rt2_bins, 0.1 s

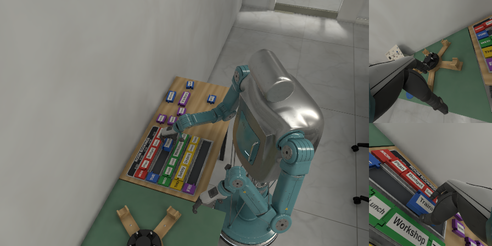R 453 -268 66, 0 0 -100, 82 -58 0, 29, tips 15 17 124, 16 76 125, 7 44 64. L 402 237 227, 0 0 -100, -100 0 0, 96, tips 15 12 123, 21 -106 124, 4 -106 125. Base. Camera 655 804 1450, -18 -64 -75, -96 29 -2

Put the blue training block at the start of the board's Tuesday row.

0 143 145 127 129 128 126 219 128 128 128 128 128 128 128 128 128 128 128 128 128 128 128 0 128 128 128 128 128 128 128 128 128 128 128 128
